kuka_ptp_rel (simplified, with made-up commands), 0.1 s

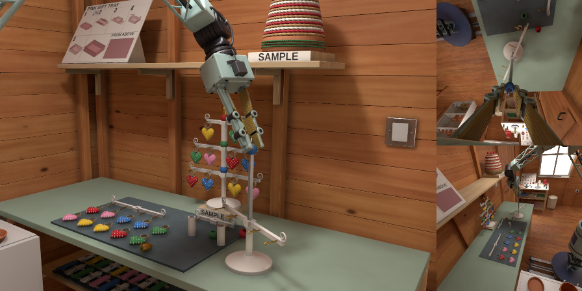R joints 3 34 88 -32 68 117, 804 -212 341, -14 -48 -86, 97 -26 -1, 27. Torso joints 157. Base. Camera -80 -737 510, 80 57 -17, 58 -81 1

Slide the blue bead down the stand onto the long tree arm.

PTP_REL {A1 0.04, A2 0.66, A3 0.71, A4 -0.34, A5 -1.18, A6 0.78}
GRIP(14.8)
